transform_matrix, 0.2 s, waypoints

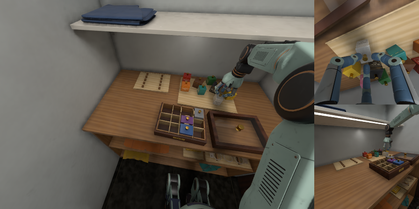R 583 -98 103, 13 1 -99, 82 56 12, 28, tips 0 -22 147, 19 11 147, -19 11 147. Base. Camera 66 222 560, 62 10 -78, 16 -99 0
matrix: -0.554 0.822 0.132 0.583 0.830 0.557 0.011 -0.098 -0.065 0.116 -0.991 0.103; gripper: 0.028; thumb: 0.000 -0.022 0.147; index: 0.019 0.011 0.147; middle: -0.019 0.011 0.147
base: 0.000 0.000 0.000

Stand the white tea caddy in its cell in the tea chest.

matrix: -0.531 0.835 0.142 0.589 0.844 0.537 0.000 -0.104 -0.076 0.120 -0.990 0.103; thumb: 0.000 -0.022 0.146
